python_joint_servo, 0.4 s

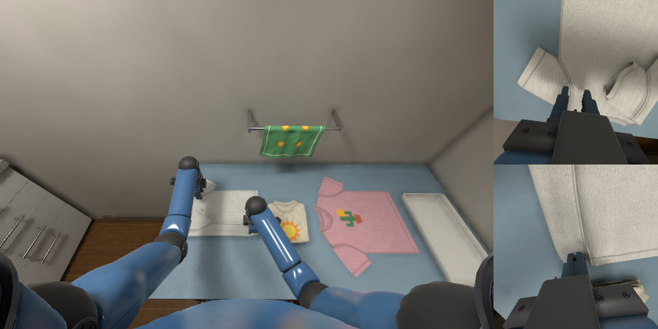R joints -29 3 91 0 -95 -61, 412 -32 17, 1 0 -100, 100 -1 1, 4. L joints 1 23 71 0 -93 -92, 572 228 47, 0 0 -100, -100 1 0, 28. Torso joints 746. Base. Head 0 52. Camera 106 0 866, 62 0 -78, 0 -100 0
right.servo_j([-0.506, 0.061, 1.595, -0.001, -1.650, -1.059])
right.gripper.move(0.004)
left.servo_j([0.026, 0.394, 1.233, 0.000, -1.627, -1.610])
left.gripper.move(0.028)
torso.move(0.746)
base.move(0.000, 0.000, 0.000)
head.move(0.001, 0.901)

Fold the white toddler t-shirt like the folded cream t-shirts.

right.servo_j([-0.520, 0.036, 1.620, 0.001, -1.654, -1.046])
right.gripper.move(0.007)
head.move(0.001, 0.904)
